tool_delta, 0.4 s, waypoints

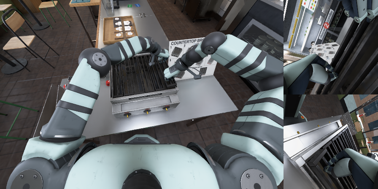R 165 450 357, 18 95 26, -96 23 -15, 0, tips 13 33 104, 14 45 104, 6 38 53, -8 36 47. L 141 450 508, 8 96 27, -98 13 -17, 0, tips 13 -29 104, 14 -42 105, 5 -38 53, -9 -36 47. Base. Head 0 60. Camera 1388, 0 87 49, 100 0 0

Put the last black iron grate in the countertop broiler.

R502505509500500500501t506537476i507468477m500500500r500499501 L502503508500499500500t505463478i508532476m500501502r500500500 B500500500
